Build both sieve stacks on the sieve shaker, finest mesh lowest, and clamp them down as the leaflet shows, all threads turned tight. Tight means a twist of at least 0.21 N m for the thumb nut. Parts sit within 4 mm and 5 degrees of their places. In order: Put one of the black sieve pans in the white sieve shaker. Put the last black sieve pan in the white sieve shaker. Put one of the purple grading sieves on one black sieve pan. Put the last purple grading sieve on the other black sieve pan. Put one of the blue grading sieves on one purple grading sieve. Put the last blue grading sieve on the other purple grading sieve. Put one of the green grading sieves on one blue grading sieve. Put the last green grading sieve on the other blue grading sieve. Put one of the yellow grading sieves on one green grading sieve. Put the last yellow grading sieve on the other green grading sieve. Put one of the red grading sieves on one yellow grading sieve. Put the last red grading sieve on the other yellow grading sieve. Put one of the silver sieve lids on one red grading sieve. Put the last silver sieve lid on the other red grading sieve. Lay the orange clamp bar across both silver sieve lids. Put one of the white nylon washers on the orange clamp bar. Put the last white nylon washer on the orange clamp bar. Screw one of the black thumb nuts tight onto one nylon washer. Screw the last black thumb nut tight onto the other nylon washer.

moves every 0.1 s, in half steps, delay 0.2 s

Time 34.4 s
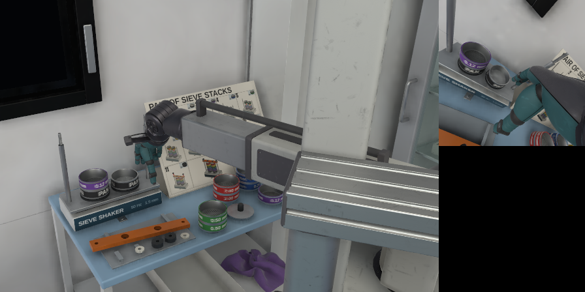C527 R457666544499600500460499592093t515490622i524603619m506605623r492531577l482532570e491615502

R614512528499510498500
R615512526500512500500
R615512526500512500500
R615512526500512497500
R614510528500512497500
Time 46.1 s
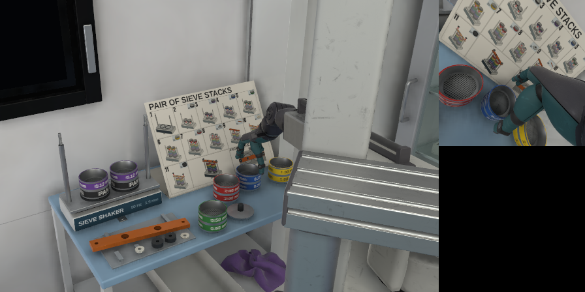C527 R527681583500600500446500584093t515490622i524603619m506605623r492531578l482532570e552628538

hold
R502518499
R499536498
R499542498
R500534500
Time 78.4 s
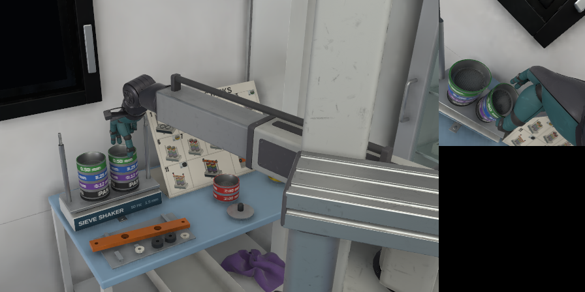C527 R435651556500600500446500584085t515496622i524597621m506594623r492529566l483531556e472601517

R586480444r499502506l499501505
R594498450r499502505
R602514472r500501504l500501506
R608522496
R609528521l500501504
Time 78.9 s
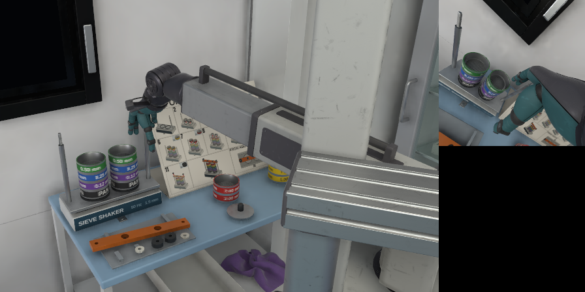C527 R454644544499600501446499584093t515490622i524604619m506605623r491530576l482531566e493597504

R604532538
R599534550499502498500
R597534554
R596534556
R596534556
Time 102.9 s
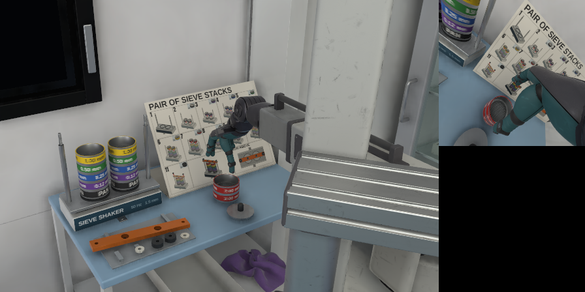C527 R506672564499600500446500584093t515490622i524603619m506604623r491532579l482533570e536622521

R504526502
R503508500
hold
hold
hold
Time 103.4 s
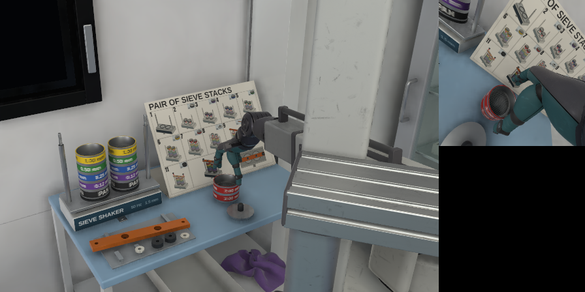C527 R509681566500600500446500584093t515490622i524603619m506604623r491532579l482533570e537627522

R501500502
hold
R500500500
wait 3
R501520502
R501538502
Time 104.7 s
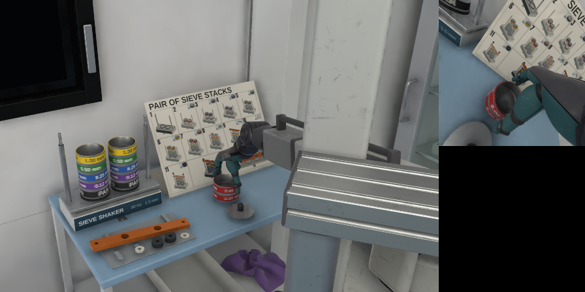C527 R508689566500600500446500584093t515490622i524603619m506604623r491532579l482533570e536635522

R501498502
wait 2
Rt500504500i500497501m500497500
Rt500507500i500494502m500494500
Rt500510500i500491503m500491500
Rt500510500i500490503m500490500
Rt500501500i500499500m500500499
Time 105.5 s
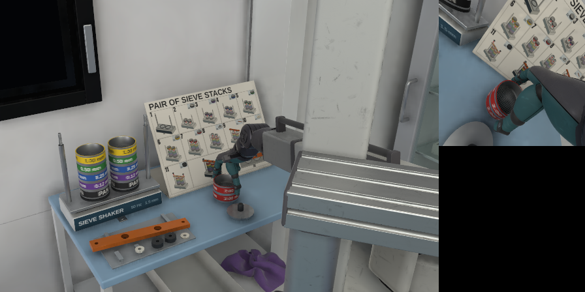C527 R508690566500600500446500584089t515495622i524599621m506600623r491532579l482533570e536635522

Rt500505501i500499500m500501500r500499497l500499499
Rt500513501i500496501m500497500r500499496l501499496
Rt500517501i499493502m500493501r500499496
R500490500r500499496l502499496
R499470498t501517499i499487502m500493500r500499496l501500496
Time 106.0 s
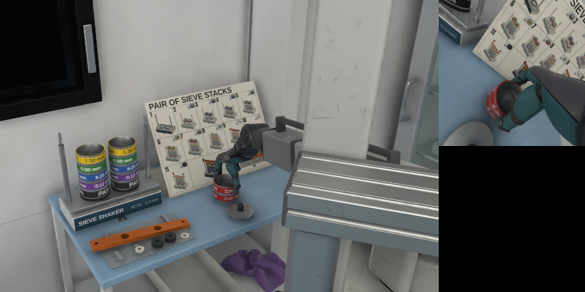C527 R508690566500600500446500584077t515502623i524596622m506593623r491531576l482532567e536635522

R486450496r500499496l501499496
R466434487t502517499m500494499r500499496l501499496
R445428478t502518499i499490501r500499496l501500496
R433428473r500499496
R425430469m500496500r500499496l500500498
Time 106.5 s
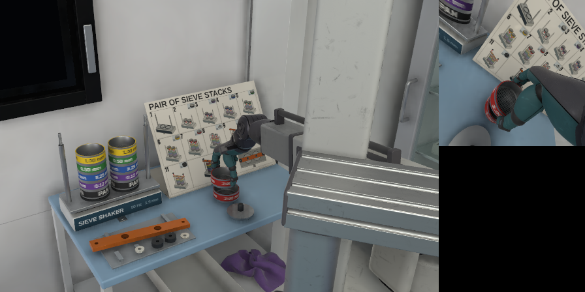C527 R503679564500600500446500584075t515501623i524593622m506590623r492529571l484530561e531624520

R422432469r500500496l500500498
R419434468
R419436468t501516500i500492502m500496500r500500497
R419436468t501515500r500500497
R419436468
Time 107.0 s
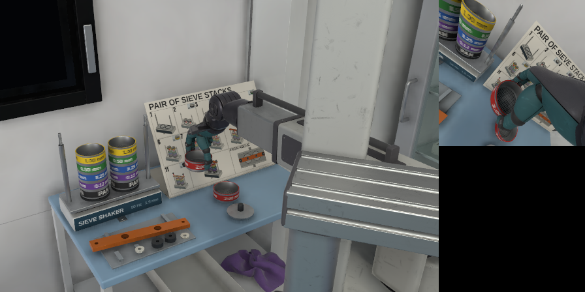C527 R483661555500600500446500584075t515502623i524593622m506591623r492529566l484531557e513609513

R418438470t501517500i499489502m500495500
R415442472r500501497
R410448476t502519500
R405456480t502519499i499491501
R402464485
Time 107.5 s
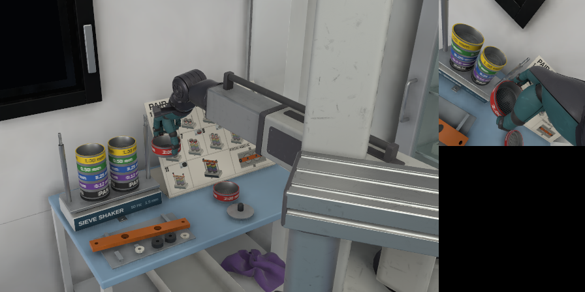C527 R463647548500600500446500584075t515501623i524593622m506590623r492529565l484531556e498599508

R399474491
R395482496
R393490500
R399498503
R407506504
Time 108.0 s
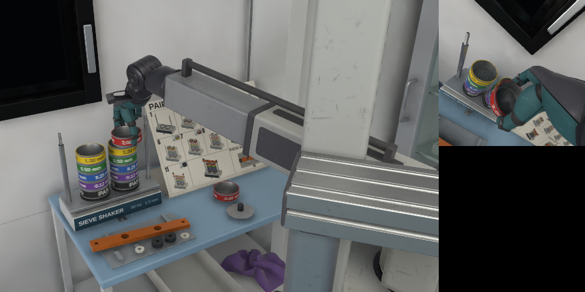C527 R433639544501600500446501584075t515501622i524593622m506590623r492529564l483531556e468591507

R429510505
R454516504
R478516502
hold
R501500502
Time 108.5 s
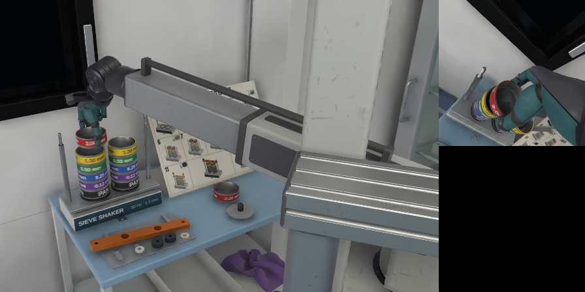C527 R414642545500600500446500584075t515501622i524593622m506590623r492529564l483531556e452594509

hold
hold
R503498500
hold
hold
hold
R504496502
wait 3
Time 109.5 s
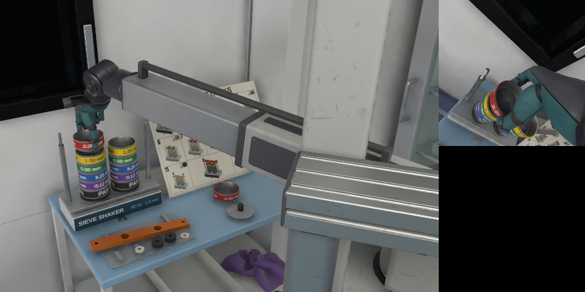C527 R414642545500600500446500584075t515501622i524593622m506590623r492529564l483531556e452594508

R503504503
R501512504
R501516504
R501516504
R503514503
R504512502
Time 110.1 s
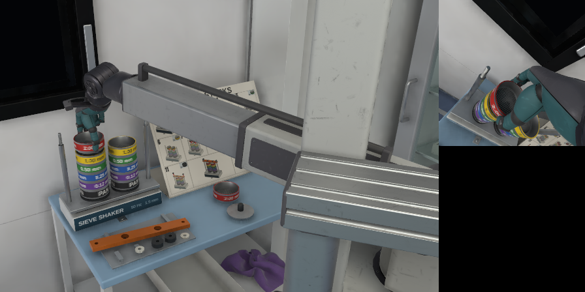C527 R413645545500600500446500584075t515501622i524593622m506590623r492529564l483531556e452597509

R503508500
hold
hold
Rt501510500i499496501m500498500r500500499
R503498500t500500501i501500500m501500500r500500499l499500500
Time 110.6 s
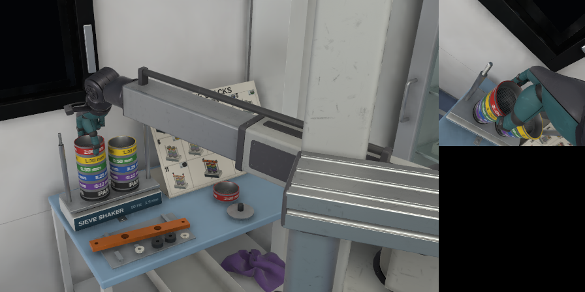C527 R413647545500600500446500584077t515500622i524594622m506591623r492529564l483531556e452599509

Rt500499500i500501500m500501500r499500500l500500499
R504494502m500501500r499500500l501500500
R504480502t501500500i500501500m500501500r501500500l501500500
R506462501t500499500i500501500m500502500r501500500
R519448497500498500500t500496500i500504499m500505500l500500501
R537444495500496500500t500493500i500507498m500510500r499501507l500499505
R563460492500494500500t500492500i500507498m500511500r499500506l500500508
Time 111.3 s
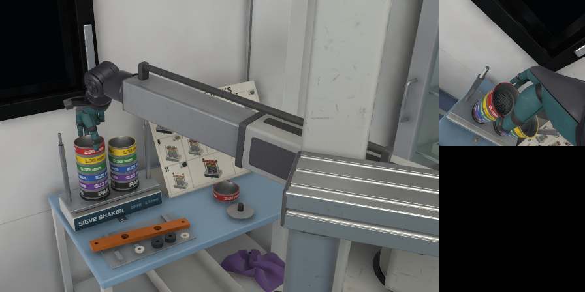C527 R415641545500600500446500584082t515498622i524596621m506594623r493529564l483531556e453593509

R583482488500492500500l500500508
R597506485500492500500r500500505l499502508
R604522484499492498500r500500504
R605534488499492498500r500501503l500501505
R603538492499492498500r499501502l500501504
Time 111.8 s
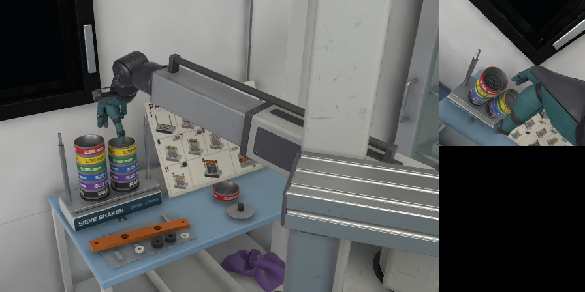C527 R435638541500600500440500580093t515490622i524603619m506604623r492529574l482531567e474591505

R602542501500492500500r499501502
R600546508498492501500r500501502
R598550518497492500500r500501501
R594550526499492498500
R591552534500492500500
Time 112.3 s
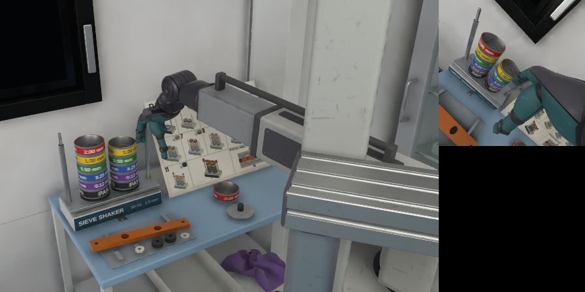C527 R461649542500600500434500576093t515490622i524603619m506604623r492531578l481532570e499601505

R587554539500492500500
R585556543499492498500
R584556545499492498500
R584556547500492500500
R584558547502492499500
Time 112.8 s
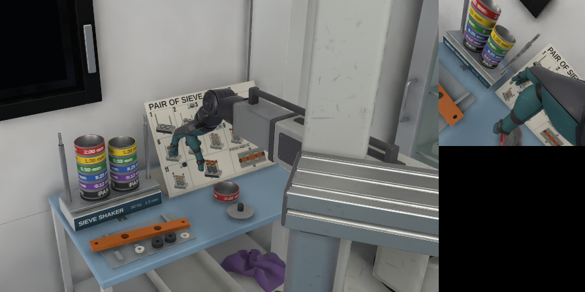C527 R483664552500600499429500570093t515490622i524603619m506604623r491531578l481532570e519613514

R582558546502492499500
R580560543500492500500
R572560539500492500500
R559558534500494500500
R539550522
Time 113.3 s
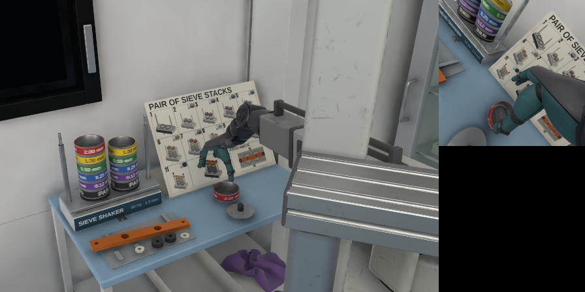C527 R503679563500600500424500564093t515490622i524603619m506605623r491531578l481532570e537626525

R520540509
R508520504
hold
R503500500
hold
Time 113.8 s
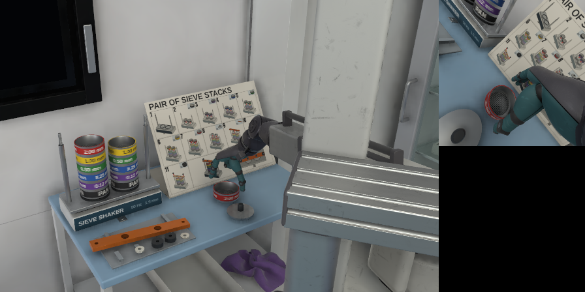C527 R508688566500600500423500564093t515490622i524603619m506605623r491531578l481532570e541633528

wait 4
R500500500
hold
hold
hold
R502518499
R500536500
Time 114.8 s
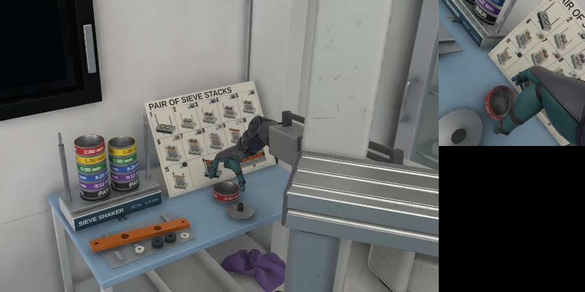C527 R508688566500600500423500564093t515490622i524603619m506605623r491531578l481532570e541633528

R501540502
R501534502
R503520500
hold
hold
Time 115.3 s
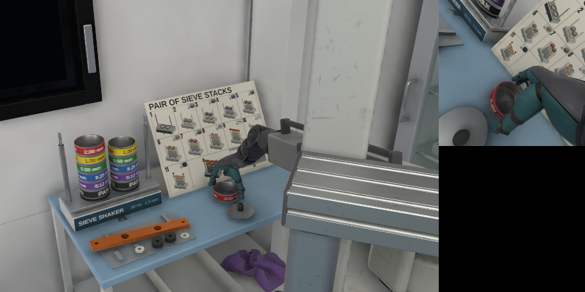C527 R508696565500600500423500564093t515490622i524603619m506605623r491531578l481532570e541640528

hold
Rt500504500i499497501m500497500
Rt500507500i499494502m500494500
Rt500510500i500491503m500491500
Rt500510499i500490502m500490499
Rt500506500i500499500m500497500
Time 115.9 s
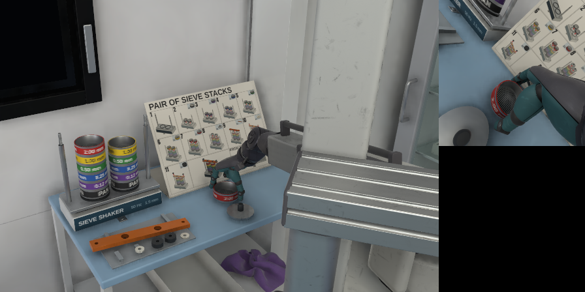C527 R508696565500600500423500564086t515497623i524598621m506599623r491531578l481532570e541640528

Rt500504500i500498500m500499500r500500499l501500500
Rt500510501i500495501m500497500r500499496l501499497
Rt500516500i499490502m500493500l502499496
R500488500r500499496
R499470498t501520499i499485502m500490500r500499496l502500496
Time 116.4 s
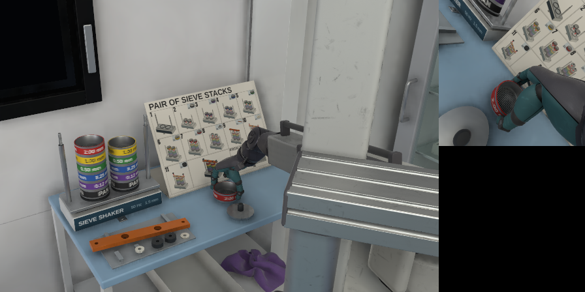C527 R508696565500600500423500564076t515502622i524594622m506592623r492531576l482531568e541640528

R488448495500502500500m500491499r500499496l501499496
R469430487500504500500i499486502r500499496l501499496
R449424480500508500500t502521499i499488502r500499496l501500496
R435422476500510500500m500494500r500499496l501500497
R427424472500510500500r500499496l501500497
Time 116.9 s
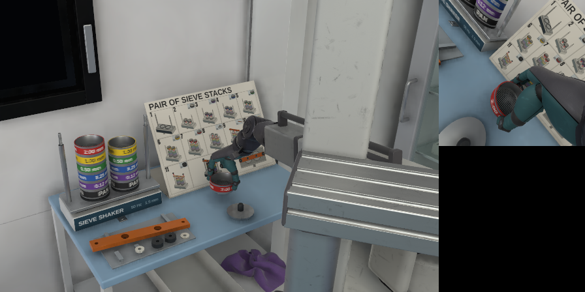C527 R502683563500600500425500566074t514501622i524591622m506589623r492529570l483530561e535629525

R423426470500510500500r500499496l500500498
R423428470498510501500
R423428470498510501500r500500497l500501499
R423428470501510502500
R423428470501510502500
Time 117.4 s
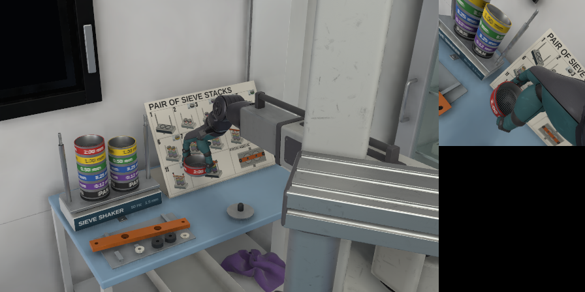C527 R482664555501600499431501573074t514501622i524591622m506589623r492528566l483531557e517613517

R423428470498510501500t503522499i498490501r500501498
R420430473498510501500
R417434481500508500500
R414440491500508500500
R413452505500510500500
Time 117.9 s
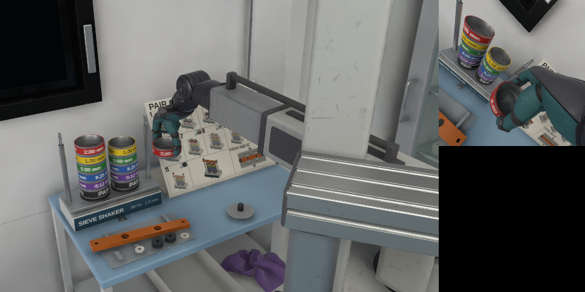C527 R461646548500600500438500579074t516501622i523592622m506589623r492529564l483531557e497598510

R416466521501510502500
R420482535501508502500
R428496544500508503500
R441510541
R462518529
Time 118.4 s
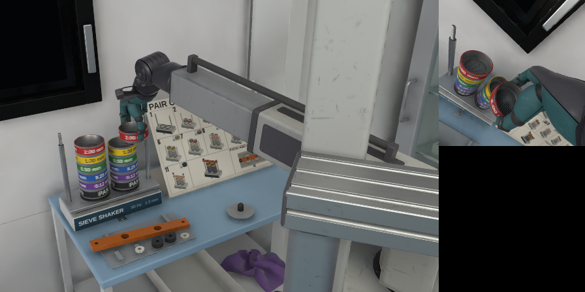C527 R439639553501600500445501584074t516501622i523592622m506589623r492529564l483531557e475591515

R483518514
R497510505
hold
hold
Rt500522498
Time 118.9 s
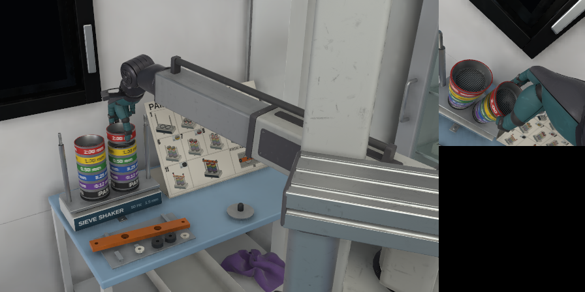C527 R433642557500600500446500584074t516501622i523592622m506589623r492529564l483531557e470594519

hold
hold
R503498503
hold
hold
hold
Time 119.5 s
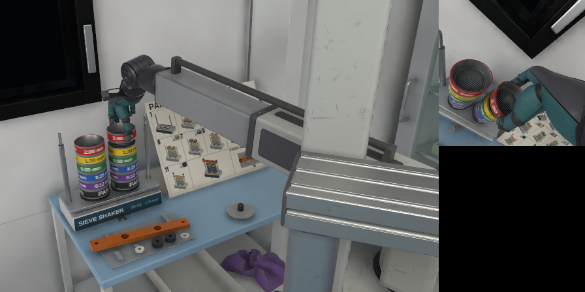C527 R433642557500600500446500584074t515501622i523592622m506589623r492529564l483531557e470595519

R501504502
R500510503
R500514503
R501514502
R501514502
R503512503
